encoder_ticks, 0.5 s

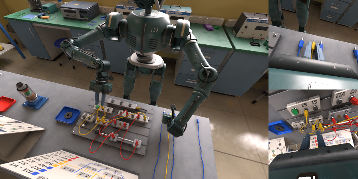R joints 76 42 -83 114 50 -82 72, 514 -148 139, 53 0 -85, 0 100 0, 23. L joints 77 31 -110 58 117 -106 26, 400 262 16, -76 -1 -65, 0 100 -1, 13. Torso joints 386. Base. Camera 860 141 710, -65 -17 -74, -27 96 1
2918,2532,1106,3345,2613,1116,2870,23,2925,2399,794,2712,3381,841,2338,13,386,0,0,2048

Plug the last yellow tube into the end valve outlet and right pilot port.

2918,2531,1106,3346,2613,1115,2870,23,3040,2521,812,2953,3367,889,2430,0,386,0,0,2048
